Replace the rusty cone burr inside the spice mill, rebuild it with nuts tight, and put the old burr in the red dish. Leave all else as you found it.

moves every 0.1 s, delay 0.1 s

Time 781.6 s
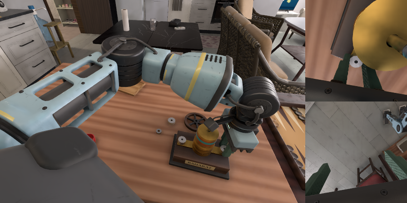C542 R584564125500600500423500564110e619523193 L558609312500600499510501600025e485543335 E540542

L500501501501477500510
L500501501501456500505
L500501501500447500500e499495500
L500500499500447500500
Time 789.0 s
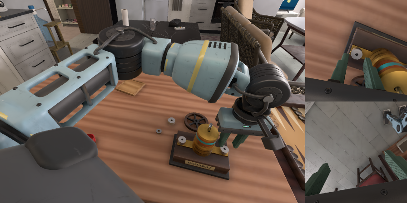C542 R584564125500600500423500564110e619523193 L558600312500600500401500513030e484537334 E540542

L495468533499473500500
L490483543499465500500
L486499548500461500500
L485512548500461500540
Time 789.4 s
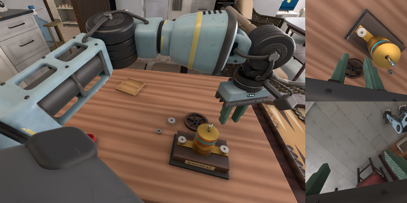C542 R584564125500600500423500564110e619523193 L557586325500600499403500476030e480531336 E540542

L486521546500463500540e486507508
L488530541500467500540
L490538534500473500540
L492544525500481500540
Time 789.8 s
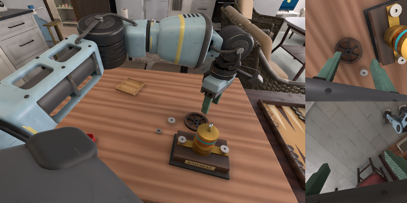C542 R584563125500600500423501564110e619522193 L551594345500600499430499429066e474534339 E540542

L495546516501488500530
L497540508501493500500
L499528503
L500515500
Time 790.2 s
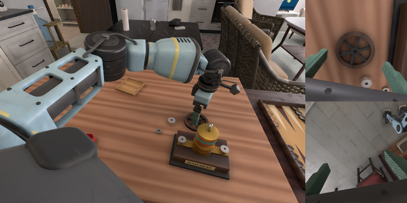C542 R584563125500600500423500564110e619522193 L548613352500600500447499415110e473544340 E540542

hold
L500501500
hold
hold
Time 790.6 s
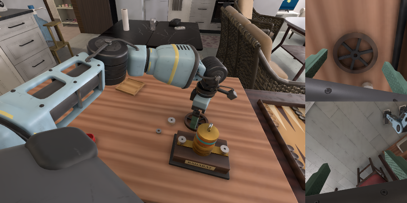C542 R584563125500600500423500564110e619522193 L548616352500600500447500415110e473546340 E540542

L500508500
L500515501
L500517501
L500514501
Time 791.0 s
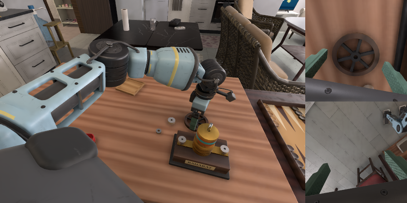C542 R584563125500600500423500564110e619522193 L548620353500600500447500415110e474548340 E540542

L500509500
hold
hold
L500500500500500500460
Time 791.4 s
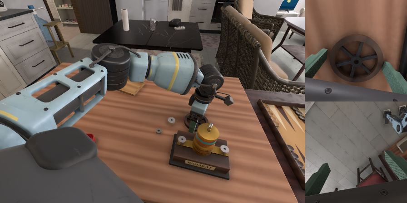C542 R584563125500600500423500564110e619522193 L548624353500600500447500415110e474550340 E540542

L500500500500500500460
L500500500500500500460
L500500500500500500490
L500500500500500500490
L500500500500500500490
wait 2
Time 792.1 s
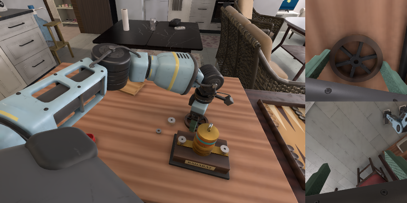C542 R584563125500600500423500564110e619522193 L548624353500600500447500415099e474550340 E540542

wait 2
L500493500
L500483500
L500467500
L499455498e495474501
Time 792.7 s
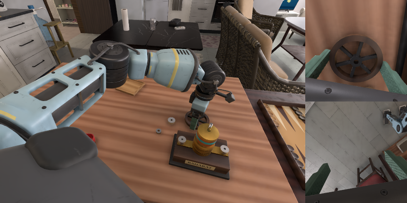C542 R584563125500600500423500564110e619522193 L548619353500600500447500415099e474548340 E540542

L499447495500499500500
L497446490500498500500
L495449482499497500500
L493452475499496500500
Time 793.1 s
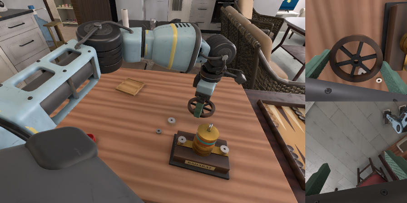C542 R584564125500600500423500564110e619523193 L547597350500600500449500414099e471537340 E540542

L491458467500495500500
L489463460500494500500
L488470456500493501500e490478497
L487477453499493501500e493480496
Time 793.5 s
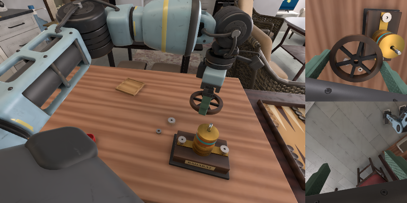C542 R584564125500600500423500564110e619523193 L543579335500600500456500410099e466527340 E540542

L488487454499493500500e495486497
L489496459499494500500e497492498
L493505473499496500500
L497512487
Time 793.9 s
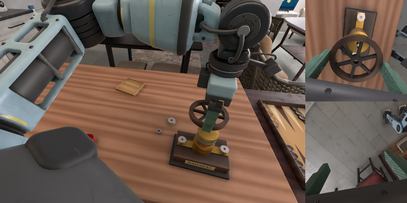C542 R584564125500600500423500564110e619522193 L538574317500600500465500407099e463520339 E540542

L499509497
L500503500
hold
hold
L501500500
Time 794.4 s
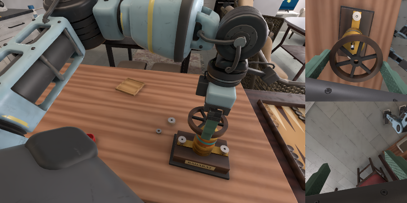C542 R584564125500600500423500564110e619522193 L537577315500600499465499406099e463521339 E540542

L503501501
L505502502501500500500
L505502502
L505501501
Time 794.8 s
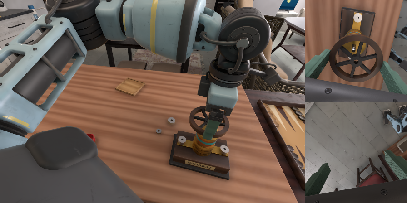C542 R584564125500600500423500564110e619522193 L539578315500600500465500406099e465522339 E540542

L505501501
L505501501
L505501502
L504502501
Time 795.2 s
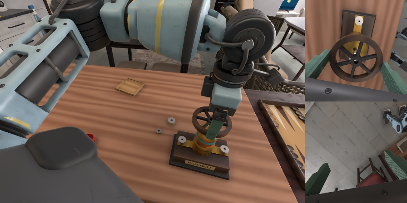C542 R584564125500600500423500564110e619523193 L541579316500600500465500406099e466522338 E540542

L503503501
L502504500
L500505500
L500505500
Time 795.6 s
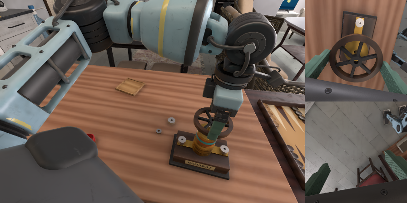C542 R584564125500600500423500564110e619523193 L542580316500600500465500406099e468523338 E540542

L500505500
L500505500
L500505500
L500505500
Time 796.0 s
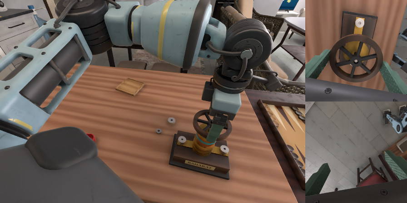C542 R584564125500600500423500564110e619523193 L542582316500600500465500406099e468524339 E540542

L500505500
L500505500
L500505500
L500505500
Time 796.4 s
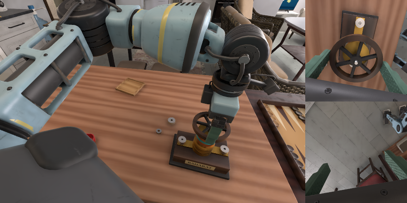C542 R584564125500600500423500564110e619522193 L542585316500600500465500406099e468525339 E540542

L500505500
L500505500
L500505500
L500505500
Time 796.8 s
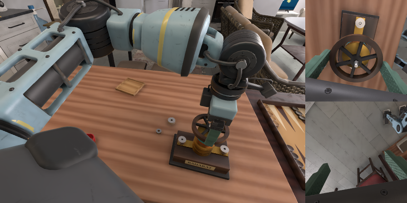C542 R584564125500600500423500564110e619523193 L542587316500600500465500406099e468526339 E540542

L500505500
L500504500
L500500500
hold
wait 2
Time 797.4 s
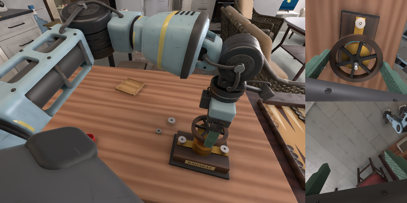C542 R584564125500600500423500564110e619523193 L542588316500600500465500406099e468527339 E540542

hold
hold
L500500500500500500511
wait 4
L500495500
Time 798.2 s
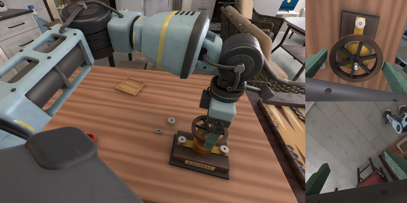C542 R584564125500600500423500564110e619523193 L542588316500600500465500406110e468527339 E540542

L500488500
L494483504500495500500
L485481510500488500500
L473485519500480500500
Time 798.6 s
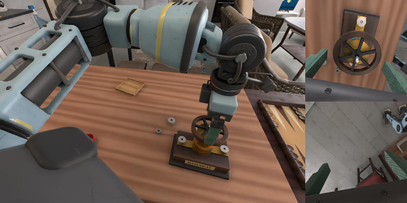C542 R584564125500600500423500564110e619522193 L540583317500600500470500405110e467525339 E540542

L462494527499472500500
L457505531499467500500e452503507
L457511531500467500460e454504504
L460520528500470500460e457511503
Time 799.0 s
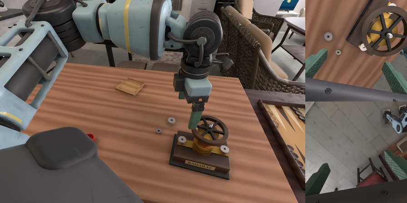C542 R584563125500600500423500564110e619522193 L524582329500600500513500401109e450524342 E540542

L464530525500473501460e463515502
L472540520500478501460
L481547515500485500461
L489550509500491500500
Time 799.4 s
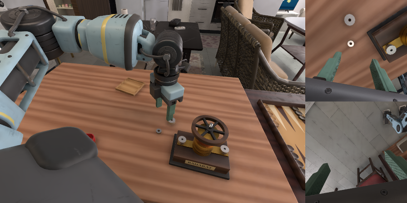C542 R584563125500600500423500564110e619522193 L510596339500600500548500412051e434530343 E540542

L494549504500496500500
L498540501e504514502
L500527500
L501514500
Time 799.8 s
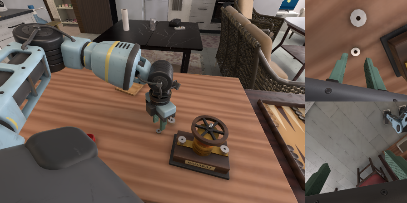C542 R584564125500600500423500564110e619523193 L508615340500600499553500415034e433539344 E540542

L500506500
L500501500500499500500
hold
hold
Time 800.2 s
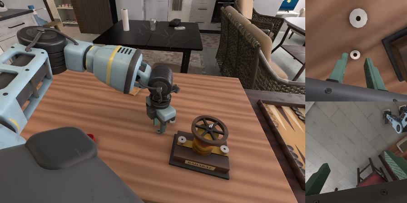C542 R584564125500600500423500564110e619523193 L508618340500600499553500415034e434541345 E540542

L500503501
L499508501
L499511501
L500511501
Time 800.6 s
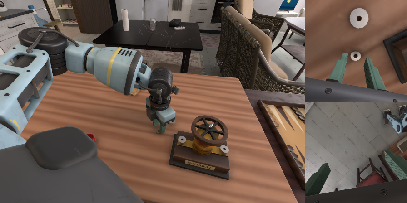C542 R584564125500600500423500564110e619523193 L508620341500600499553500415034e434541345 E540542

L500510500
L500509500
L500506500
hold
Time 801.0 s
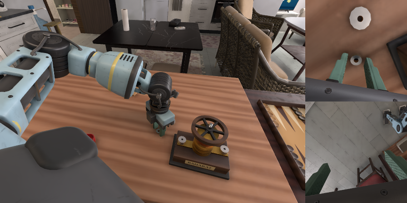C542 R584564125500600500423500564110e619523193 L508624341500600499553500415034e434544345 E540542

hold
L500500500501500500466
hold
hold
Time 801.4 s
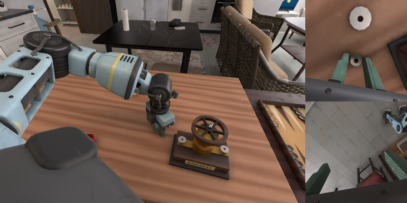C542 R584564125500600500423500564110e619523193 L508624341500600500553500415023e435544345 E540542

hold
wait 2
L500493500
L500484500
L501471499
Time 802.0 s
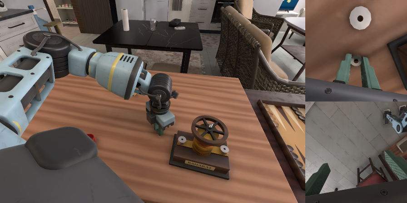C542 R584564125500600500423500564110e619523193 L508623341500600500553500415020e434543345 E540542

L504459497499499500500e499480499
L508453492499497500500
L512452488500495500500
L518454484500492500500
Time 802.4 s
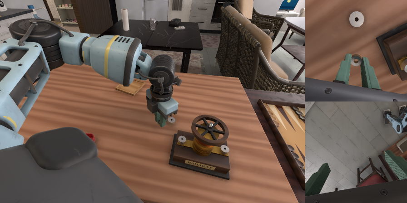C542 R584563125500600500423501564110e619522193 L509607339500600500555500417020e433535344 E540542

L523458480500490501500
L528464476500489501500e531478497
L532469473499488500500e534477495
L535473471499486499500
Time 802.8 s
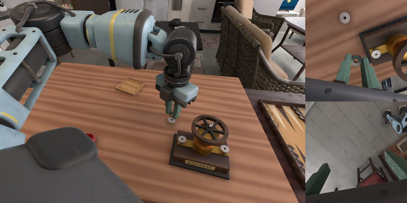C542 R584563125500600500423501564110e619522193 L519589331500600500566501425020e443527343 E540542

L535476470500486500500
L534480471500486500500
L531486474500487500500
L521495482500491499500
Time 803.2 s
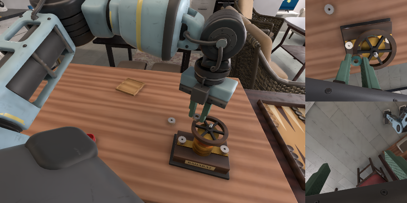C542 R584564125500600500423500564110e619523193 L534578318499600500580501441020e459519339 E540542

L511503490500496499500
L504504496499498500500
L501502499
L500500500500500500500
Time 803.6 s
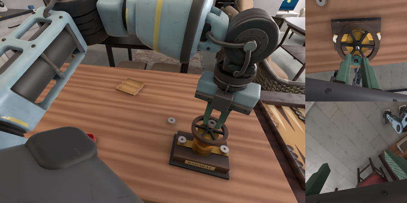C542 R584564125500600500423501564110e619523193 L540578313500600500585500448020e467518337 E540542

L500500500
L500500501
L501501502
L502502504
L503503505
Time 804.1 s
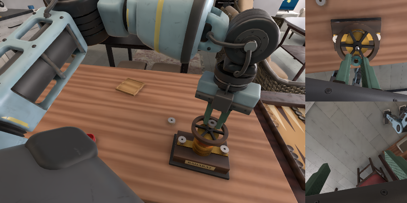C542 R584564125500600500423500564110e619523193 L540578313500600500585500448020e467518337 E540542

L503503505
L502502505
L502502504
L502504503
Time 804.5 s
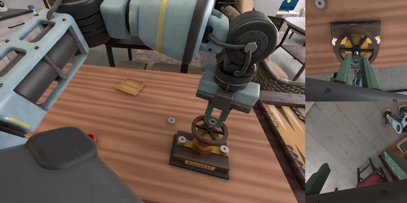C542 R584564125500600500423500564110e619523193 L541579315500600500585500448020e467519337 E540542

L501505502
L500505501
L500505501e500500500
L500506500e500500500
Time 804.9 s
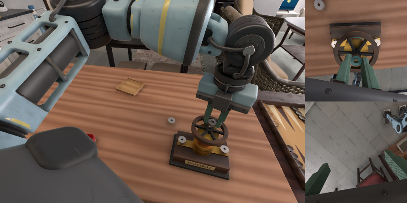C542 R584564125500600500423500564110e619523193 L542581316500600500585500448020e468520338 E540542

L501505500
L500506500
L500506500
L500506500
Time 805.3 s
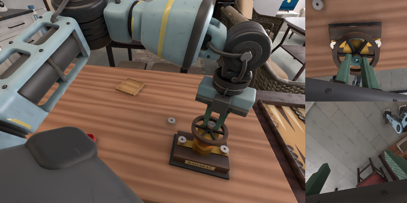C542 R584564125500600500423500564110e619523193 L542584316500600500585500448020e468521338 E540542

L500505500
L500505500
L500505500
L500504500
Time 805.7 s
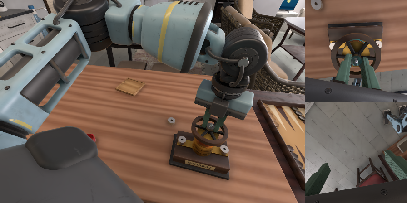C542 R584564125500600500423500564110e619523193 L542586316500600500585500448020e468522338 E540542

L500500500
hold
hold
hold
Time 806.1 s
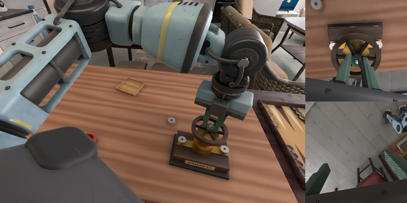C542 R584564125500600500423500564110e619523193 L542586316500600500585500448020e468522338 E540542

hold
hold
L500500500500500500514
hold
hold
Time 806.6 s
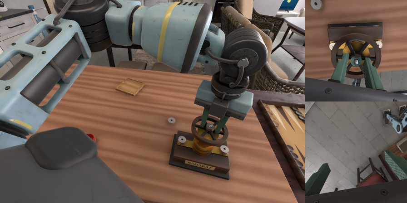C542 R584564125500600500423500564110e619523193 L542586316500600500585500448034e468522338 E540542

hold
L500497500
L500490500
L498483503500498500500
L495478509500493500500
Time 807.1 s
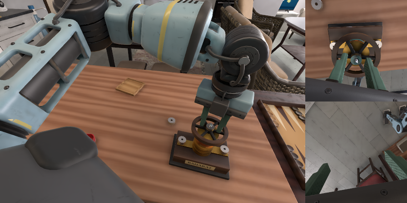C542 R584564125500600500423500564110e619523193 L542584316500600500585500448034e468521338 E540542

L490483519500485500500
L483497530500475500500
L478512539500469500500
L477521541500467500500
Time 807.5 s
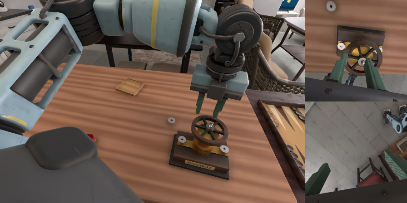C542 R584564125500600500423500564110e619523193 L538578324500600500595500468034e462519339 E540542

L478527539500468500510e477511507
L480532537500470500500e481513506
L482536535500472500500e484514505
L483540531500475500500
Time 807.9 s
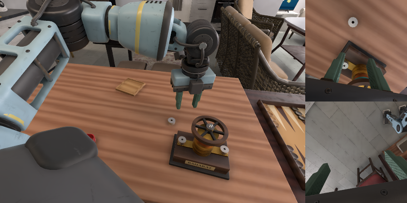C542 R584564125500600500423500564110e619523193 L528589341500600500599500516044e452524342 E540542

L487542525500480499500
L491543517500486500500
L494539511501492500500
L498528505501496500500
